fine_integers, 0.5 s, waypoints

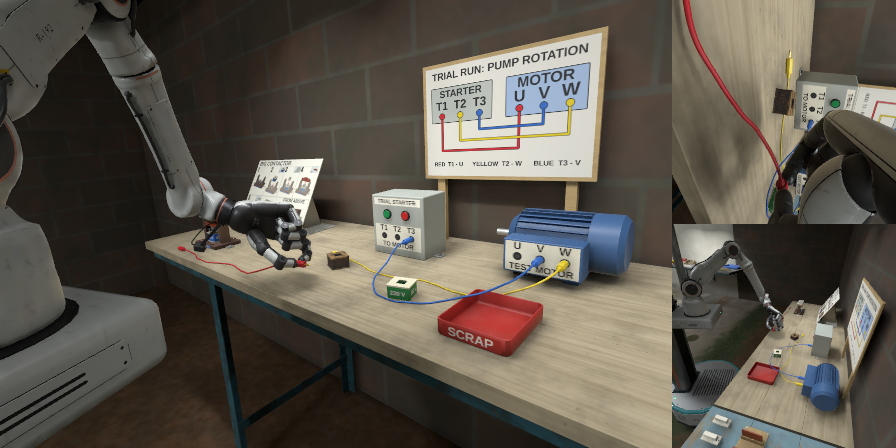R 598 -39 843, -23 -78 -58, 96 -27 -2, 0, tips 24 53 154, 26 82 157, 9 64 89, -15 61 79, -31 59 72. Base. Camera -79 -462 1111, 88 43 -22, 42 -90 -8
59818,-3861,84282,18985,14579,-10033,0,2423,5269,15364,2579,8219,15657,931,6395,8913,-1469,6067,7936,-3107,5928,7229,0,0,0

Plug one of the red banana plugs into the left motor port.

61354,-11963,87282,15178,17391,-9528,9,2609,6468,14863,2855,6915,15053,934,6398,8905,-1425,6052,7931,-3032,5905,7290,0,-2,0
